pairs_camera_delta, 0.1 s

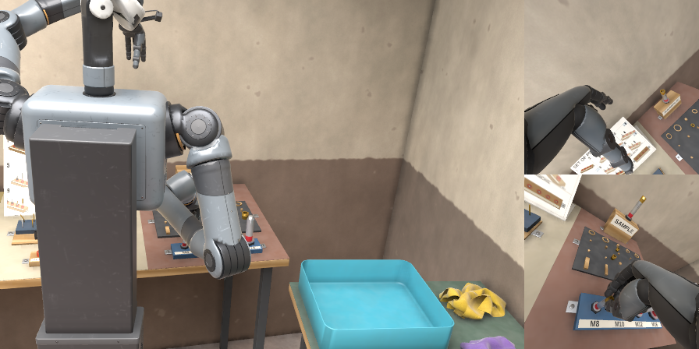R -243 170 1634, -9 92 38, 15 -36 92, 2, tips 14 38 123, 24 57 124, 6 56 124, -14 42 56. L -395 -361 1650, -9 92 38, 11 39 -92, 96, tips 17 13 122, 29 -106 123, 6 -107 125, -18 -107 121. Camera 875, 9 -92 -38

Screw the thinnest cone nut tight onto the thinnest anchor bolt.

R: position x=+0 y=-1 z=+0 rotation rx=-0.8 ry=+7.8 rz=+3.2 grip=-2 thumb thumb_x=+8 thumb_y=+24 thumb_z=-11 index index_x=-1 index_y=-12 index_z=-5 middle middle_x=+0 middle_y=-11 middle_z=-6 ring ring_x=+0 ring_y=+0 ring_z=+0 | L: position x=+0 y=+0 z=+0
